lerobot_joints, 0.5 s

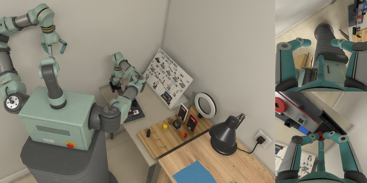R joints 74 16 -79 61 -141 107 148, 614 -122 168, 0 0 -100, 75 66 0, 16, tips 0 -15 144, 16 6 145, -13 8 145. L joints 125 38 -79 107 -107 142 -22, 364 172 571, -1 0 -100, 69 -72 -1, 59, tips 0 38 139, 32 -19 139, -32 -19 139. Torso joints 492. Base. Camera -520 -392 1340, 68 7 -73, 17 -98 6
{"right_j1.pos": 74.2, "right_j2.pos": 16.2, "right_j3.pos": -79.0, "right_j4.pos": 60.7, "right_j5.pos": -140.6, "right_j6.pos": 106.7, "right_j7.pos": 147.7, "right_grip.pos": 11, "right_thumb_x.pos": 0.0, "right_thumb_y.pos": -15.0, "right_thumb_z.pos": 144.2, "right_index_x.pos": 15.6, "right_index_y.pos": 6.0, "right_index_z.pos": 145.0, "right_middle_x.pos": -13.4, "right_middle_y.pos": 8.0, "right_middle_z.pos": 144.7, "left_j1.pos": 124.5, "left_j2.pos": 37.8, "left_j3.pos": -78.6, "left_j4.pos": 107.5, "left_j5.pos": -107.4, "left_j6.pos": 142.5, "left_j7.pos": -22.4, "left_grip.pos": 42, "left_thumb_x.pos": 0.0, "left_thumb_y.pos": 37.6, "left_thumb_z.pos": 139.4, "left_index_x.pos": 32.2, "left_index_y.pos": -19.3, "left_index_z.pos": 138.6, "left_middle_x.pos": -32.2, "left_middle_y.pos": -19.0, "left_middle_z.pos": 139.4, "t1.pos": 492.4, "forward.pos": 0.0, "left.pos": 0.0, "turn_left.pos": 0.0}

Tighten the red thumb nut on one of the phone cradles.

{"right_j1.pos": 73.8, "right_j2.pos": 16.2, "right_j3.pos": -78.7, "right_j4.pos": 60.6, "right_j5.pos": -141.0, "right_j6.pos": 106.8, "right_j7.pos": 149.9, "right_grip.pos": 21, "right_thumb_x.pos": 0.0, "right_thumb_y.pos": -24.2, "right_thumb_z.pos": 147.1, "right_index_x.pos": 20.6, "right_index_y.pos": 12.0, "right_index_z.pos": 147.0, "right_middle_x.pos": -20.4, "right_middle_y.pos": 12.1, "right_middle_z.pos": 146.7, "left_j1.pos": 124.5, "left_j2.pos": 37.7, "left_j3.pos": -78.7, "left_j4.pos": 107.4, "left_j5.pos": -107.4, "left_j6.pos": 142.5, "left_j7.pos": -22.5, "left_grip.pos": 42, "left_thumb_x.pos": 0.0, "left_thumb_y.pos": 37.7, "left_thumb_z.pos": 139.6, "left_index_x.pos": 32.5, "left_index_y.pos": -19.4, "left_index_z.pos": 138.7, "left_middle_x.pos": -32.0, "left_middle_y.pos": -19.2, "left_middle_z.pos": 139.5, "t1.pos": 492.3, "forward.pos": 0.1, "left.pos": -0.1, "turn_left.pos": 0.0}
